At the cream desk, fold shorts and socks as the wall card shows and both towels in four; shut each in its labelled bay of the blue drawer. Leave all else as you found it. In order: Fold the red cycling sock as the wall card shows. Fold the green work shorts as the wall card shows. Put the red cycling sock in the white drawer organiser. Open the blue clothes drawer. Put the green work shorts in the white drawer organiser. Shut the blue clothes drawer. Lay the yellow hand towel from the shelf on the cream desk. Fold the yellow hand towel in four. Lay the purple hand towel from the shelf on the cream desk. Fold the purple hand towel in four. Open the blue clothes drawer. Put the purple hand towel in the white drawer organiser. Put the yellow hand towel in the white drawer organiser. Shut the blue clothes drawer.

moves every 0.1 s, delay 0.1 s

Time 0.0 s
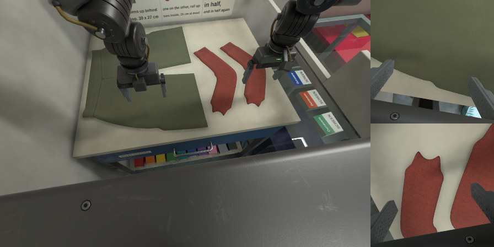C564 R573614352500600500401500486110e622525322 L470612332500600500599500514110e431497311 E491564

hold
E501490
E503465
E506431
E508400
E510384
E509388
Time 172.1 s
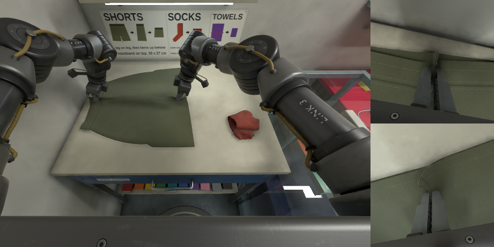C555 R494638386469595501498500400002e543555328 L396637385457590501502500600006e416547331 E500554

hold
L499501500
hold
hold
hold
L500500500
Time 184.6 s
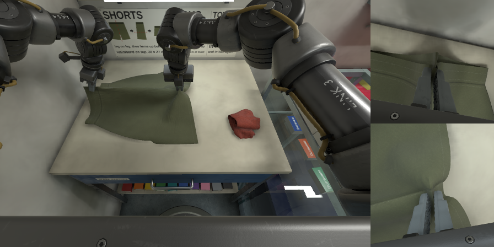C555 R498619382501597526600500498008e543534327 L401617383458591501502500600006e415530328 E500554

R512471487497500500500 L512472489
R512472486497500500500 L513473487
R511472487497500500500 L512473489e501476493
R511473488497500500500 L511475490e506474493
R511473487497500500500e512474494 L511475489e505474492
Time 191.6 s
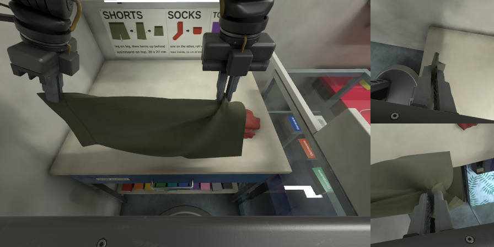C555 R524564313500600493600500498008e586484302 L428564315457589485502517599006e416472288 E500554

hold
hold
hold
hold
hold
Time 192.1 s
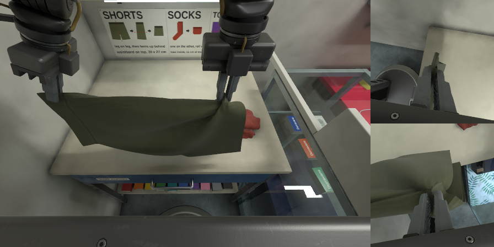C555 R524564313500600493600500498008e586484302 L428564315457589485502517599006e416472288 E500554

hold
hold
hold
hold
hold
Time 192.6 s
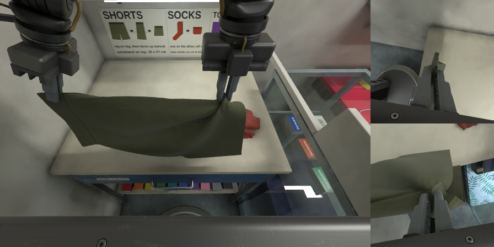C555 R524564313500600493600500498008e586484302 L428564315457589485502517599006e416472288 E500554

hold
hold
hold
hold
hold
hold
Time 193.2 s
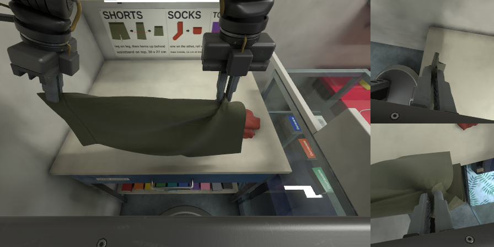C555 R524564313500600493600500498008e586484302 L428564315457589485502517599006e416472288 E500554

hold
hold
hold
hold
hold
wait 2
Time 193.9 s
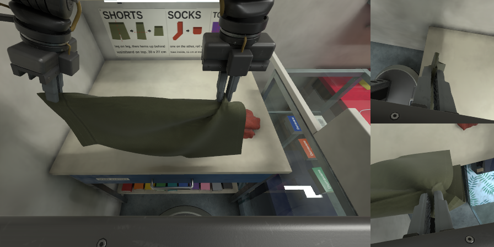C555 R524564313500600493600500498008e586484302 L428564315457589485502517599006e416472288 E500554

hold
hold
hold
R497502495 L496502495
R493505490 L493505490e493500496
R491507486499500500500 L490507487e490500495
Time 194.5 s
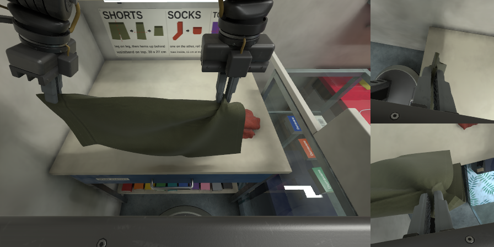C555 R523565311500600493600500498008e585484302 L427565313457589485502517598006e414472288 E500554

R490507486 L489507487
R491508488 L489508488
R491510491499500500500 L491510491499501500500
R493512497 L493512497
R495514502499500500500 L495514502
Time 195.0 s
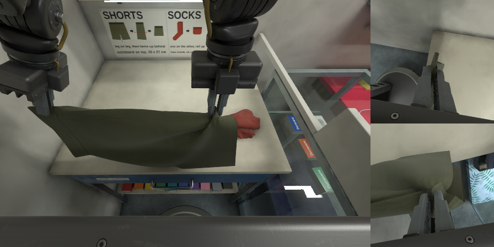C555 R519571307500600492600500497008e581486306 L422571309457589485503518598006e409474288 E500554

R497515506 L496514507
R498514509499500501500 L498514509
R499514510 L499514510
R499514511499500500500 L499514510
R499517513 L498517513
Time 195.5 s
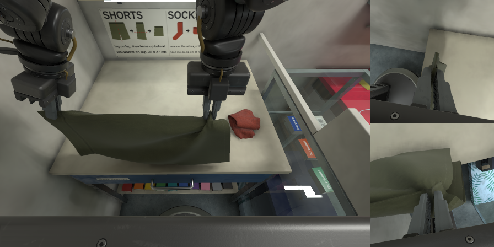C555 R517578311500599490600500498008e579492311 L421578314457589485503518598006e408479294 E500554

R498521516499500500500 L497521516
R498523519498500500500 L498524518e506516520
R499522520 L499523520e508515519
R500521521499500500500 L500521521
R501520521499500500500 L501520521
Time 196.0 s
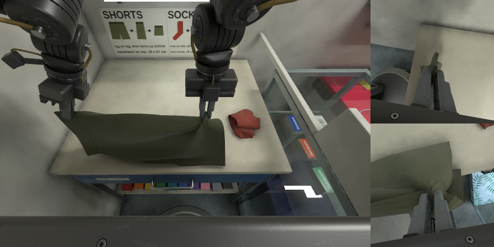C555 R517588320500599487600500498008e576499316 L420588322457589485503518598006e411487304 E500554

R501520522e495512508 L501520521
R501519523499500500500 L501519522
R501518523499500500500 L501519523
R502518522499500500500 L501519523
R502518523499500500500 L501519523
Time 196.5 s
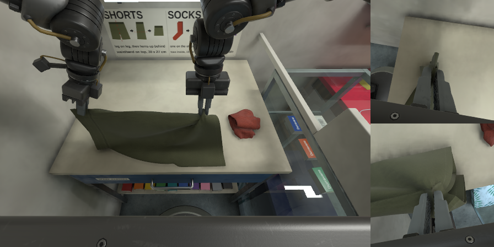C555 R518599332500599484600500498008e573506321 L421599335457589485503518598006e415496313 E500554

R502519523499500500500 L502518523
R501519523499500500500 L502518523
R501519523499500500500 L501519522
R501518522 L500519521
R500517521 L500518521e503524514
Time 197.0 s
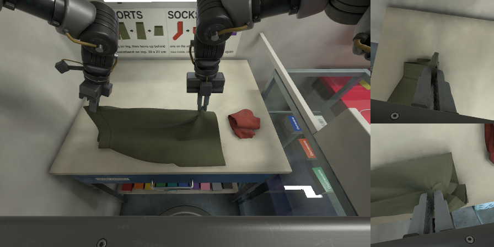C555 R518608344500598482600500498008e569514325 L422608346457589485503518598006e420505320 E500554

R500516520 L500517520
R500516520 L500517520
R500516520 L500516520
R501516521 L501516520
R501516521 L501516520
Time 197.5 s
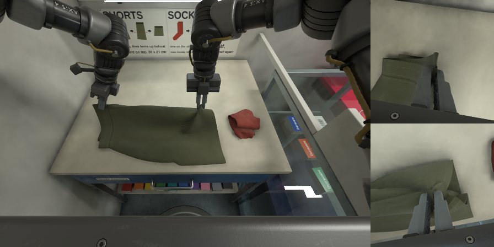C555 R518617354499598482600500498008e563521327 L422617356457589485503518598006e424516326 E500554

R501517521 L500517520
R500516520 L500516521e510523509
R500516520 L500516521e508527509
R500516521 L501516520
R500516521 L501517520
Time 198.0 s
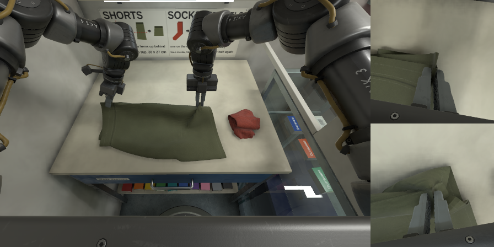C555 R519624363500598482600500498008e555530329 L422624365457589485503518598006e429527330 E500554

R500516521 L500517520
R501516520e481527501 L500516519
R501514517501500500500e485525501 L500513517501500500500
R500511512502500500500e489519499 L501511513502500500500
R500509510 L500509510
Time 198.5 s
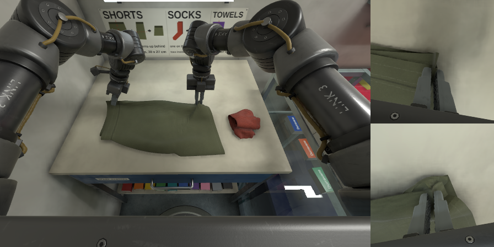C555 R519631372499599483600500498008e547540329 L423632374457589486502517598006e436538332 E500554

R500508510502500500500 L500508509502500500500
R501509510502500500500 L500508511502500500500
R500508510 L500508511502500500500
R500506507 L500506507
R500502503501501500500
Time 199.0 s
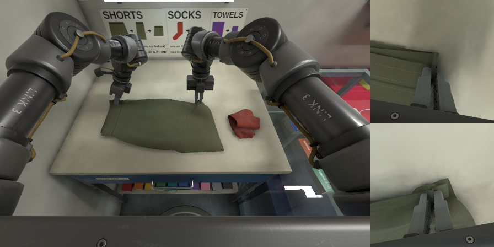C555 R519635377499599485600500498008e542546328 L423635379458590488502515599006e439545333 E500554

hold
hold
hold
hold
R500500501500500500538 L500499503501500500540
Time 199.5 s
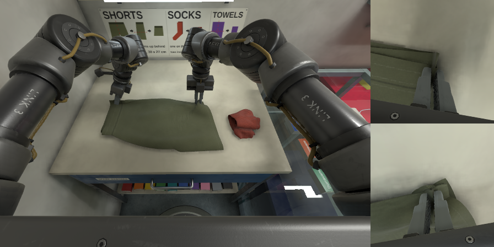C555 R519635377499599486600501497008e543546329 L423635379458590488502514599006e439545333 E500554

R500499502 L500498506503500501500
R500499503502499499500 L500497509505500501500
R500498504504499499500 L500496510505500500500
R500494505506500499500 L500494510506500500500
R500489505507500500500e516488504 L501491509507500500500
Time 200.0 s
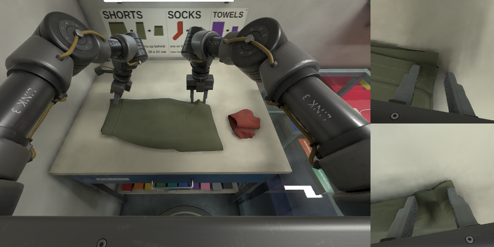C555 R519634378500600490600500498046e544544329 L423634383457590494502507600046e439544333 E500554

R501481503508500500500e521483503 L503483506507500500500
R501475500508500500500e525479503 L505476503506499499500
R502473493507500500500 L507475498506496497500
R504475486506500500500 L508479494507492494500
R505480479506500500500 L509483490507489493500
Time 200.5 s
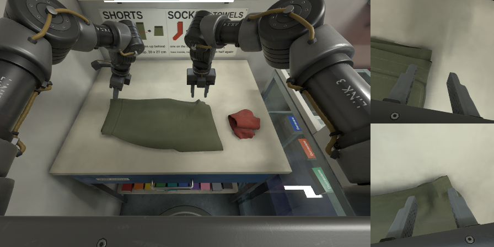C555 R520624377501600503600500498046e557534330 L425624384460592503497496600046e431533332 E500554

R506484475507500500500 L510485487507488492500
R507489472506500500500e532480496 L510487485507489492500
R508490472506500500500e527481495 L510487484507489492500
R508491471505500500500 L511488484507489493500
R507490473505500500500 L510488485506489493500
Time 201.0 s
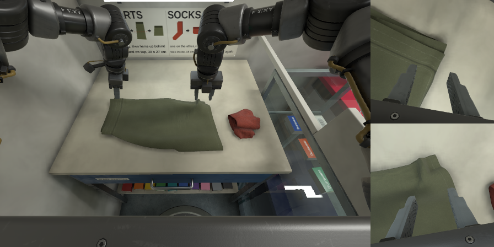C555 R523617362501599516600500498046e573525328 L431617376473596508475484595046e417524328 E500554

R506494483503500500500 L507492490504493495500
R502498493
hold
hold
R500500500
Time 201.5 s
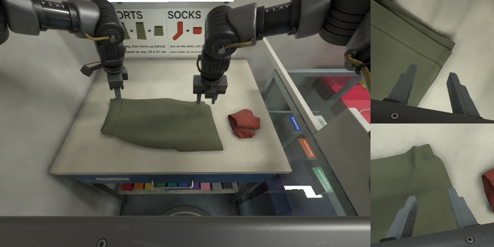C555 R524616359501598517600500498046e576523327 L432616374476597509470483594046e413522326 E500554

R500500499500500500514 L501499498501499500514
R496500501501499500500 L507500490503495498500
R492502504502499500500 L513501482505490496500
R490502505502499500500 L517502476507487494500
R490502505502499500500 L517502475507486494500
